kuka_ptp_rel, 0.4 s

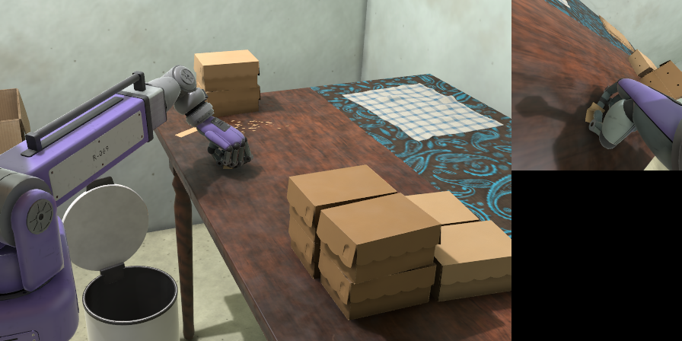R joints -44 94 44 -39 -89 82, 532 297 744, 4 -3 -100, 77 -64 5, 0, tips 18 43 101, 20 56 102, 7 33 71, -8 29 65, -17 31 57. Torso joints 402. Camera 128 -1012 1424, 30 84 -44, 94 -33 1

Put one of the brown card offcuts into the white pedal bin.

PTP_REL {A1 -0.03, A2 2.93, A3 2.1, A4 0.00, A5 -2.28, A6 -1.83}
GRIP(0.2)
SET_thumb({thumb_x 0.1, thumb_y 2.0, thumb_z -1.5})
